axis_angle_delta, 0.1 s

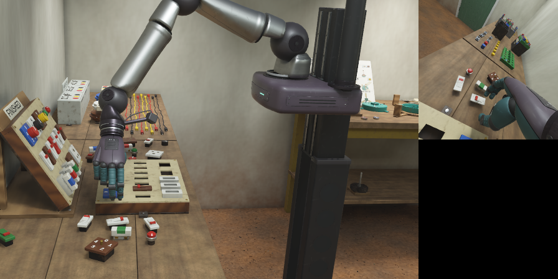R 567 256 91, -1 0 -100, 3 100 0, 41, tips 15 19 125, 24 74 125, 6 76 125, -10 40 66, -21 39 60. Base. Camera 550 1355 559, -18 -94 -28, -98 17 6

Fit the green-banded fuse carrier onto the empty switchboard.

position: -1.0 6.6 -1.5; rotation: 0.13 -0.08 -0.99 1.4; gripper: 3.3; thumb: 0.0 0.7 -0.1; index: 0.0 -0.4 0.0; middle: 0.0 -0.4 0.0; ring: 0.0 0.0 -0.1; little: 0.0 0.0 -0.1
base: 0.0 0.0 0.0
